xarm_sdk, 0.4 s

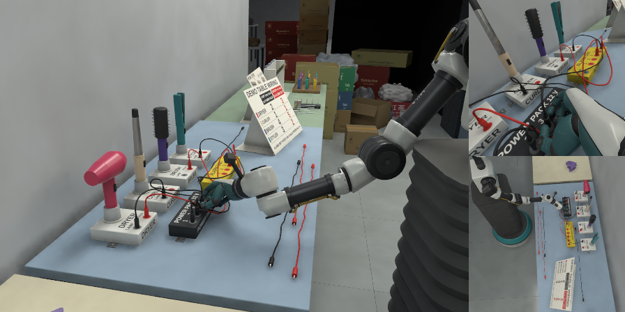R 673 -238 846, 76 16 -63, 19 -98 -1, 8, tips 18 31 107, 18 64 107, 7 44 73, -10 40 64, -21 39 58. Base. Camera 525 799 1379, 4 -94 -34, -100 -5 0
arm.set_servo_cartesian([673.0, -238.2, 846.0, -178.8, -51.1, 10.0])
arm.set_gripper_position(73)
arm.move_thumb(18.2, 30.6, 106.8)
arm.move_index(18.0, 64.0, 107.3)
arm.move_middle(6.7, 43.5, 73.3)
arm.move_ring(-9.9, 39.9, 63.7)
arm.move_little(-21.2, 39.3, 57.8)
base.move(0.0, 0.0, 0.0)

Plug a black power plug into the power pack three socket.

arm.set_servo_cartesian([673.9, -237.8, 847.1, -178.8, -51.1, 10.0])
arm.set_gripper_position(182)
arm.move_thumb(15.7, 20.3, 106.0)
arm.move_index(16.8, 69.6, 107.8)
arm.move_middle(6.6, 43.7, 73.8)
arm.move_ring(-10.0, 39.9, 66.2)
arm.move_little(-21.3, 39.4, 59.3)
base.move(0.1, -0.1, 0.0)
